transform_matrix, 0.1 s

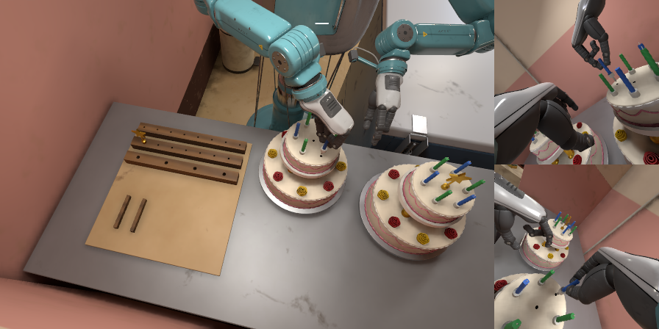R 576 100 283, 3 6 -100, 53 85 7, 0, tips 15 36 124, 17 55 126, 6 44 65. L 494 209 234, 47 -3 -88, -88 -14 -46, 38, tips 15 -11 124, 15 -83 126, 6 -44 74. Base. Camera 948 3 842, -44 -10 -89, -22 98 0
right matrix: -0.850 0.527 0.026 0.576 0.527 0.847 0.061 0.100 0.010 0.065 -0.998 0.283; gripper: 0.000; thumb: 0.015 0.036 0.124; index: 0.017 0.055 0.126; middle: 0.006 0.044 0.065
left matrix: 0.108 -0.876 0.469 0.494 -0.991 -0.135 -0.025 0.209 0.085 -0.462 -0.883 0.234; gripper: 0.038; thumb: 0.015 -0.011 0.124; index: 0.015 -0.083 0.126; middle: 0.006 -0.044 0.074
base: 0.000 0.000 0.000

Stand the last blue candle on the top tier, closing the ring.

right matrix: -0.849 0.527 0.027 0.577 0.528 0.846 0.072 0.100 0.015 0.076 -0.997 0.275; thumb: 0.016 0.041 0.122; index: 0.017 0.049 0.124
left thumb: 0.015 -0.010 0.124
